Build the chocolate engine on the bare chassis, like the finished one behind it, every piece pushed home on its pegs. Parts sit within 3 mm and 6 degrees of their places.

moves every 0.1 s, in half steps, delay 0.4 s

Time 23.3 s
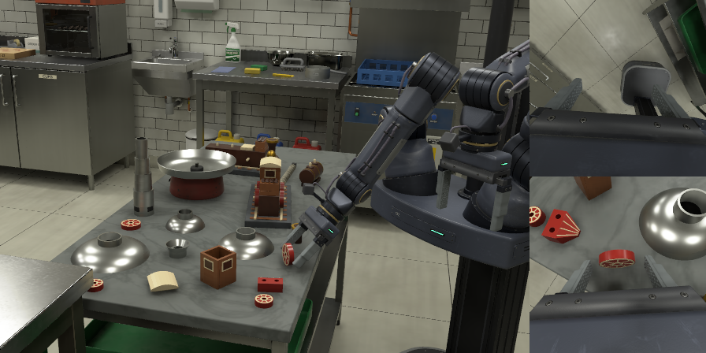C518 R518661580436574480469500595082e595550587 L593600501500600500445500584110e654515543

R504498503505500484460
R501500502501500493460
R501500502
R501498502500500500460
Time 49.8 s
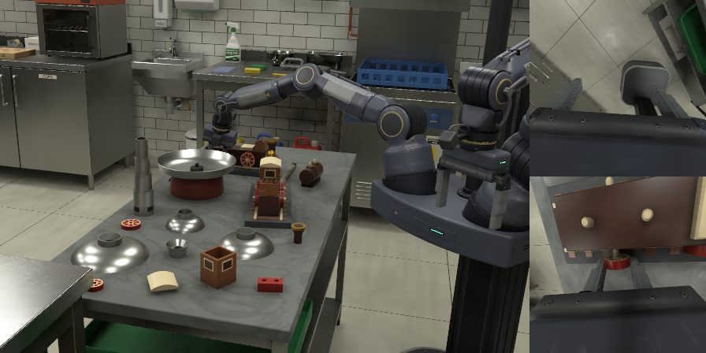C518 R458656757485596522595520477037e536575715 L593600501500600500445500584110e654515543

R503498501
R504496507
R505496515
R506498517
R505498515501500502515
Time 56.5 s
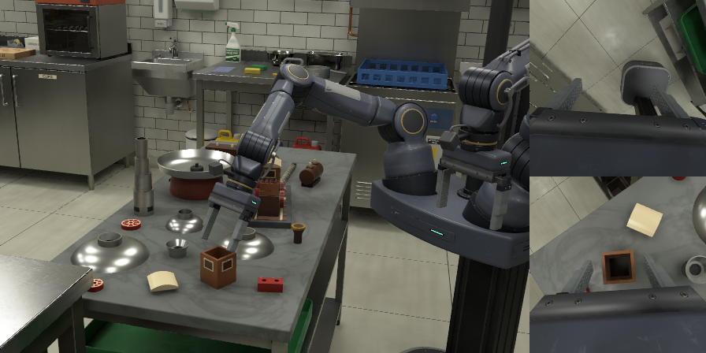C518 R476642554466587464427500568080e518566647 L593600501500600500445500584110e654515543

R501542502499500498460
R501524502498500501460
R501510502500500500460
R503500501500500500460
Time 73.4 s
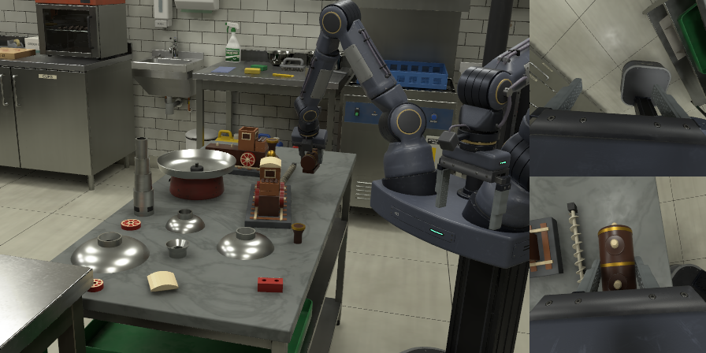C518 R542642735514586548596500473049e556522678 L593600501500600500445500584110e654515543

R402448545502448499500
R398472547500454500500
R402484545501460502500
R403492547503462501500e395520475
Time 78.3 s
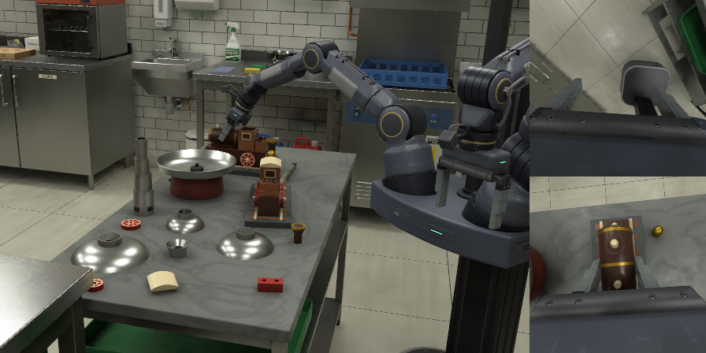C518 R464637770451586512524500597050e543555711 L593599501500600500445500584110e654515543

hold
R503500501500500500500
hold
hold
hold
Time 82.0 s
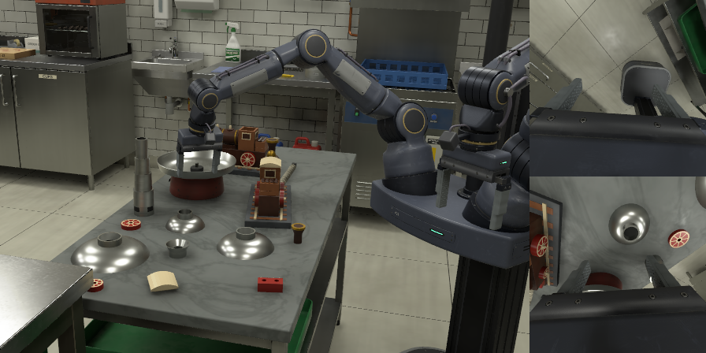C518 R455629633488597523412500452087e529543653 L593600501500600500445500584110e654515543

R483532387508446516500
R485532386506446517500
R487532386505446520500
R487534381505444520500
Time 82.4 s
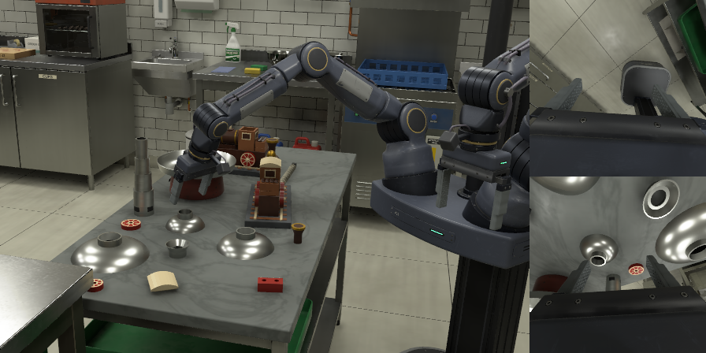C518 R452636608470592524439501421087e528550638 L593600501500600500445500584110e654515543

R485532382503446519500
R487532381500446518500
R488532387498448519500
R490528393496452518500
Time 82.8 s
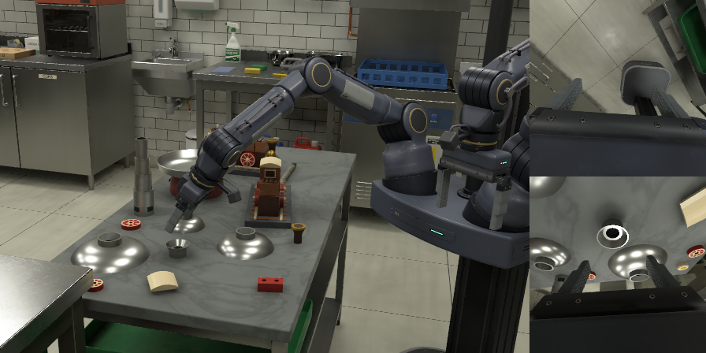C518 R449644583450586513475500403087e529557625 L593600501500600500445500584110e654515543

R492520419496464513500
R493514447496474509500
R495504478
R497498495
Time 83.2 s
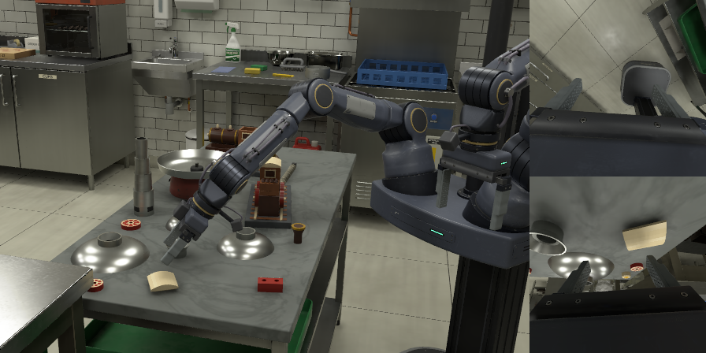C518 R446651557438578492515501401087e529569615 L593600501500600500445500584110e654515543

R501498502498500501500
hold
hold
hold
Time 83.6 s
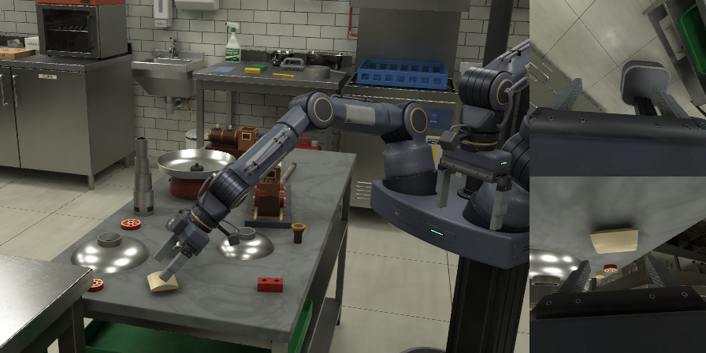C518 R445654547436575480530500405087e529577612 L593600501500600500445500584110e654515543

hold
hold
R500498504
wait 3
R503514501500498500500
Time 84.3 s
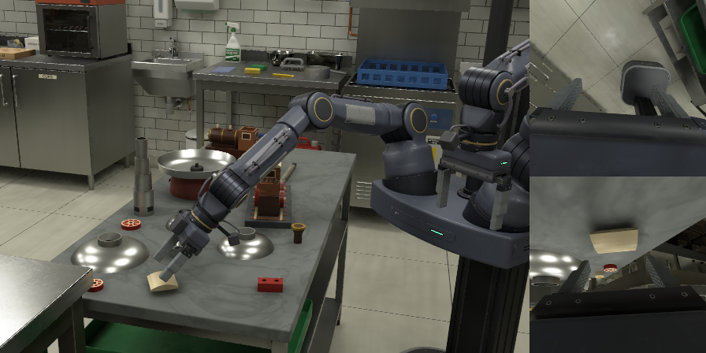C518 R445654547436574480530500405087e529577612 L593600501500600500445500584110e654515543

R503530501
R504538503
R502532504500500500460
R501520502500500500460
R501506502500500500460
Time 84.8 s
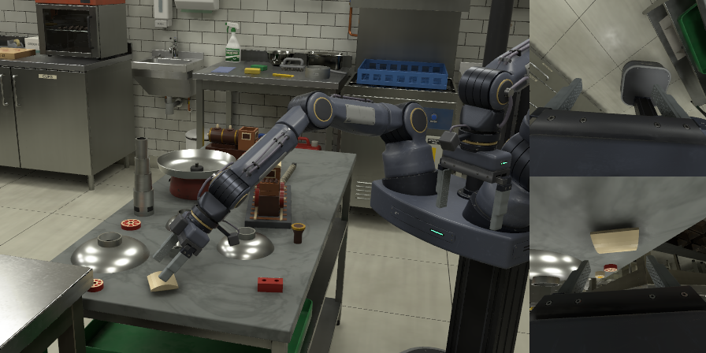C518 R445655547436574480530500405087e529577612 L593600501500600500445500584110e654515543

hold
R501498502500500500460
R501498502500500500460
R501498502500500500490
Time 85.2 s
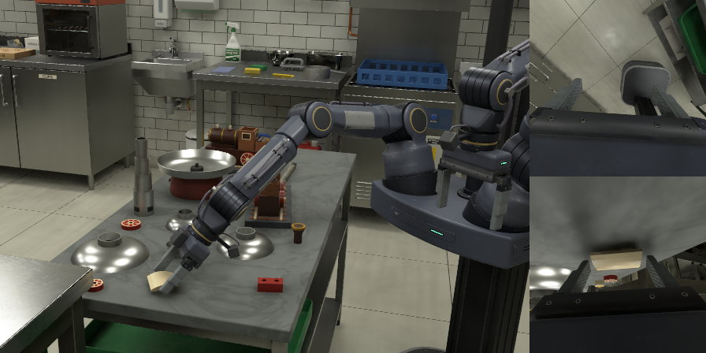C518 R445662547437574480531500405087e529582611 L593600501500600500445500584110e654515543

R502498504500500500490
R502498504500500500490
hold
R503498501
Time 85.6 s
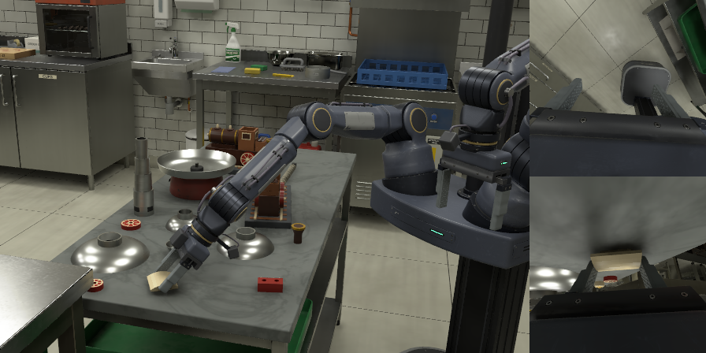C518 R445663547437575480531500405063e529583611 L593600501500600500445500584110e654515543

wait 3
R503478505
R503460514500502500500
R506444542498512501500
R513444574500522500500
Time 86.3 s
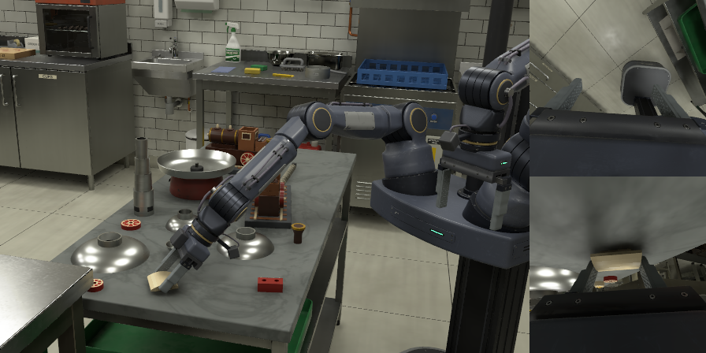C518 R445663547437575480531500405063e529583611 L593600501500600500445500584110e654515543

R517440599500528500500
R518442612500532500500
R519440616500534500500
R520442615502534499500
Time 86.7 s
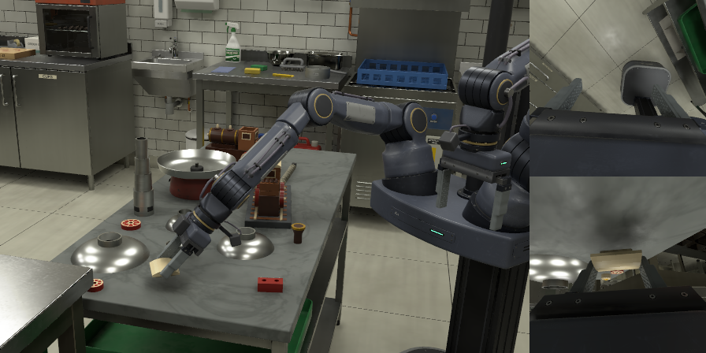C518 R445654553435574483525500403063e529574613 L593600501500600500445500584110e654515543

R519442618502536499500
R519446616502536499500
R519452618502534499500
R521456622500534500500
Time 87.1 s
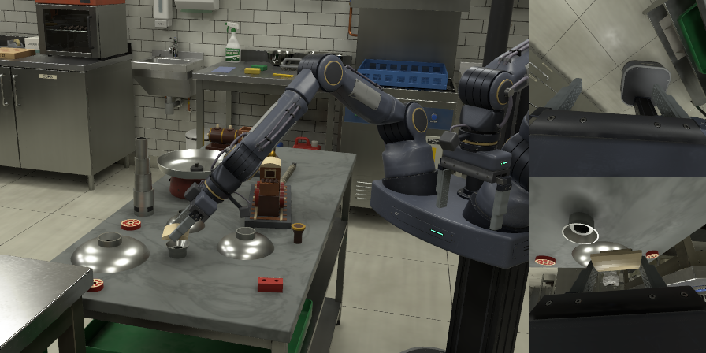C518 R449642576433574498502500400063e535554619 L593600501500600500445500584110e654515543

R522460623500534500500
R523466625500534500500
R523474625502534499500
R524478627502534499500
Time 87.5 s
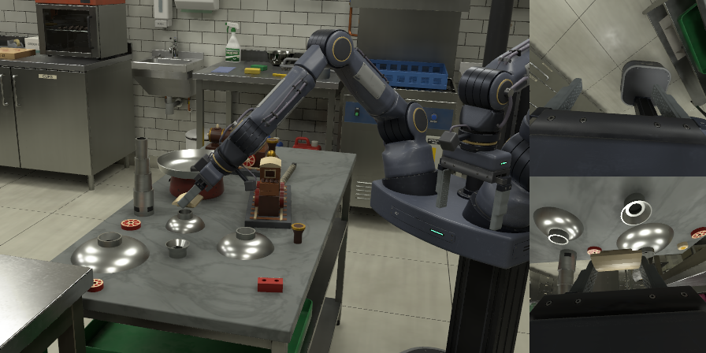C518 R453631601435575515477500403063e540540627 L593600501500600500445500584110e654515543

R525480624500534500500
R524482622500534500500
R524482622500534500500
R526480626500534500500
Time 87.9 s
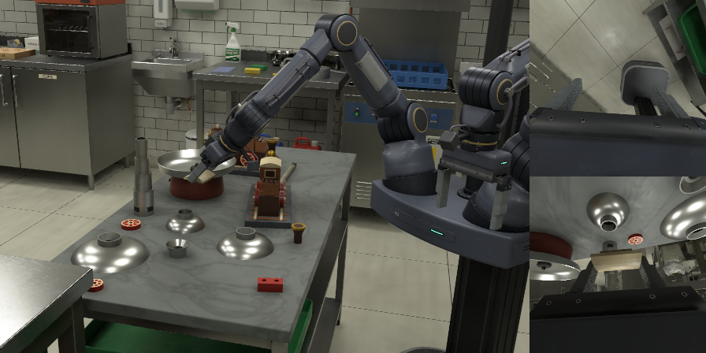C518 R458625628441575531454500411063e545531637 L593600501500600500445500584110e654515543

R525480624500532500500
R525480624502532499500
R528482625502534499500
R527482619500532500500
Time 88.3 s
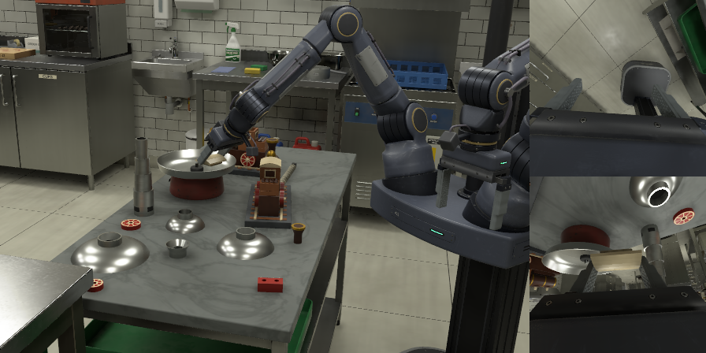C518 R463621654451575544433500426063e548526646 L593600501500600500445500584110e654515543

R526482622500532500500
R527482623500534500500
R527486619500534500500
R528488622501534502500
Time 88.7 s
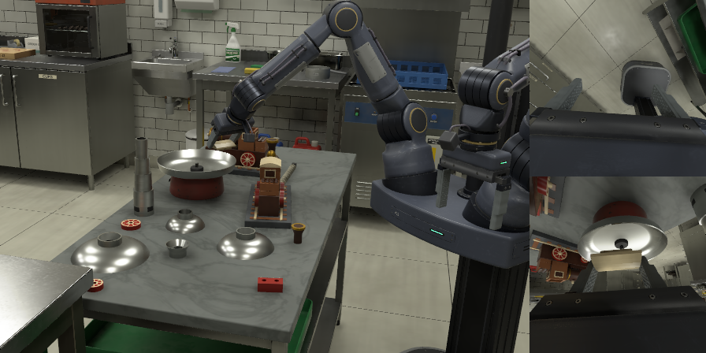C518 R469617681463575555417500445063e550523656 L593600501500600500445500584110e654515543

R527494623501532502500
R528500622500532500500
R528506618500532500500
R527508621502534499500
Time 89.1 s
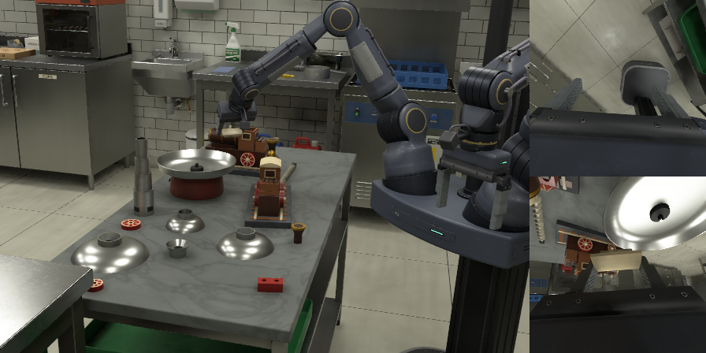C518 R474614707478575563406500467063e550523663 L593600501500600500445500584110e654515543

R526510617502532499500
R527512616500532500500
R528512613501532502500
R526512604501528502500
